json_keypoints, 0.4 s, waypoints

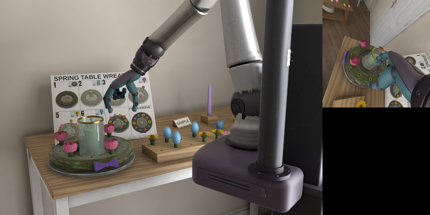R 527 35 989, 0 0 -100, 71 71 0, 66, tips 15 6 124, 24 87 126, 6 87 126, -10 40 66, -21 39 59. Base. Camera -348 844 1273, 64 -74 -23, -76 -65 -1
{"arm": {"points": [526.7, 35.1, 1109.4, 496.8, 4.9, 989.2, 557.4, 65.8, 989.5], "thumb": [15.4, 6.1, 123.8], "index": [24.0, 87.4, 125.6], "middle": [6.0, 86.8, 125.6], "ring": [-10.0, 40.3, 65.9], "little": [-21.1, 39.4, 59.4]}, "base": [0.0, 0.0, 0.000]}

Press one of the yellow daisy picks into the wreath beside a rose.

{"arm": {"points": [494.7, -59.7, 1082.0, 458.8, -83.6, 962.0, 530.3, -35.3, 962.0], "thumb": [15.4, 6.2, 123.9], "index": [24.0, 88.1, 125.2], "middle": [6.0, 87.7, 125.2], "ring": [-10.1, 40.5, 66.0], "little": [-21.5, 39.3, 59.5]}}
